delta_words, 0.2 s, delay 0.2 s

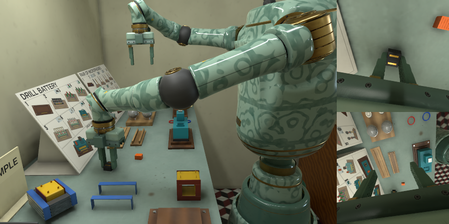R -116 87 1056, 0 100 0, 100 0 -5, 73. L -205 380 702, 1 100 0, 96 -1 -27, 26. Base. Camera 1198, -1 29 96, 100 3 0

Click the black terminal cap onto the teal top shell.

L right 1 up 56 away 1 ccw 1 close 26 B500500500
